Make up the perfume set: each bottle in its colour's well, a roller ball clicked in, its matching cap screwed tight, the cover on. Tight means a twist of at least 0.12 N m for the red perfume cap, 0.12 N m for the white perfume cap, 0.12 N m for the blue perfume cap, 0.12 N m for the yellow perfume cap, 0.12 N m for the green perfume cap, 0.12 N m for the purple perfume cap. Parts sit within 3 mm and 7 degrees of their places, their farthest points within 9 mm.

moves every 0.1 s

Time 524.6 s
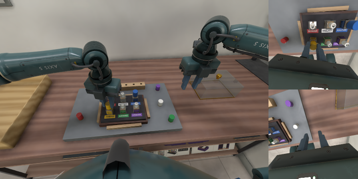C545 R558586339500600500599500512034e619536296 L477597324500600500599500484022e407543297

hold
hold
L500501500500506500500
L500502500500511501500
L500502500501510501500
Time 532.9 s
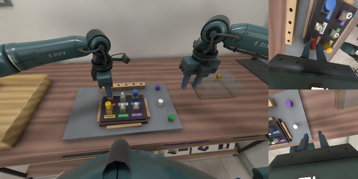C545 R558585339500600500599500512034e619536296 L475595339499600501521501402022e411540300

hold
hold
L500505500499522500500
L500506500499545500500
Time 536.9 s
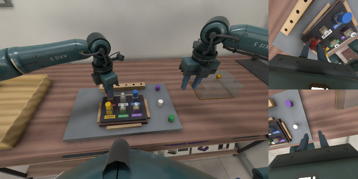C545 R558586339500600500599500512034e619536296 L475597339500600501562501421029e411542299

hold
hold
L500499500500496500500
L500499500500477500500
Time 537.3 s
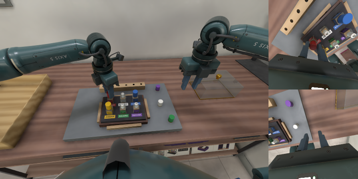C545 R558586339500600500599500512034e619536296 L475597339500600501566501425029e411542299

L500498500500456500500e500496501
L500499500500444500500
L500499500500442500500
L500500500500441500500
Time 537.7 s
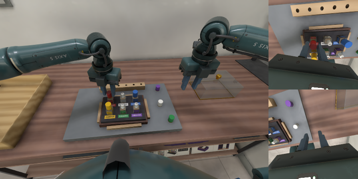C545 R558586339500600500599500512034e619536296 L475597339499600501600501493029e411541299

L500500500500441500500
L500500500500441500500
L500500500500441499500
L500500500500442499500
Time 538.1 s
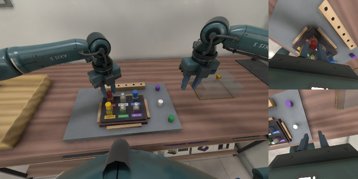C545 R558586339500600500599500512034e619537296 L475597339500600501572500569029e411542299

L500500500500442500500e499497500
L500500500500441500500
L500500501500441500500
L500501500500442500500
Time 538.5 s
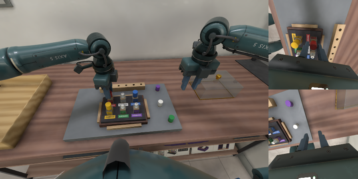C545 R558587339500600500599500512034e619537296 L475597339499600501497499600029e411541299

L500500500500442500500
L500500500500441500500
L500500500500441499500
L500500500500441500500e499498500
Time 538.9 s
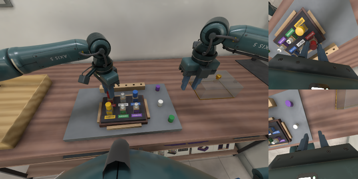C545 R558587339500600500599500512034e619537296 L475597339500600501424499564029e411542299

L500500500500442500500
L500500500500442500500
L500500500500441500500
L500500500500441500500
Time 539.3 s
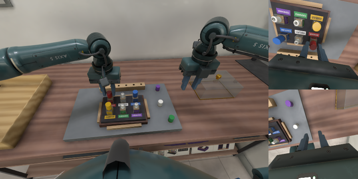C545 R558586339500600500599500512034e619537296 L475597339499600501401499486029e411542299

L500500500500441500500
L500500500500442500500e499498500
L500500500500441500500
L500500500500442500500
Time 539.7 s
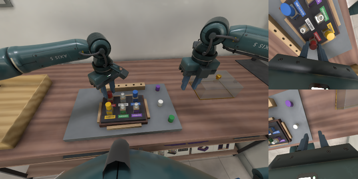C545 R558586339500600500599500512034e619537296 L475597339499600501444500417029e411541299

L500500500500442499500
L500500500500441499500
L500500500500445500500
L500500500500465500500
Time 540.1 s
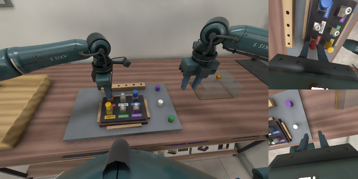C545 R558587339500600500599500512034e619537296 L475597339499600501518501402029e411542299

L500500500500486500500
L500500500
hold
L500500500500500500471
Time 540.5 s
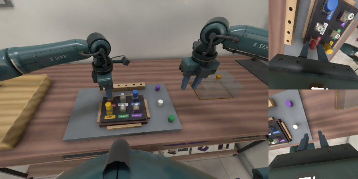C545 R558587339500600500599500512034e619537296 L475597339500600501524501403028e411542299

hold
hold
hold
L500500500500504500500
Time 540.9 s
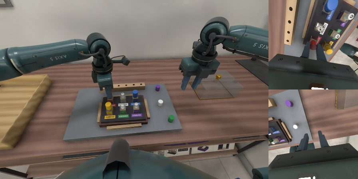C545 R558587339500600500599500512034e619537296 L475597339500600501523501403021e411542299

L500501500500523500500
L500502500500545501500
L500502500500556501500e500498501
L500502500500558500500
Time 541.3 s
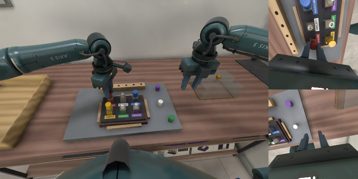C545 R558587339500600500599500512034e619537296 L475597339499600501463501407021e411542300

L500502500500559500500
L500502500500559500500
L500502500500559500500
L500502500500559500500
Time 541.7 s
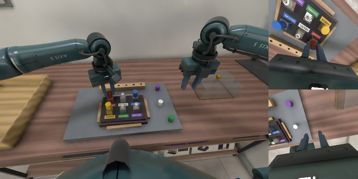C545 R558586339500600500599500512034e619537296 L475597339500600500406500466021e411541300

L500502500501558500500
L500502500501559500500
L500502500500559500500
L500502500500559500500
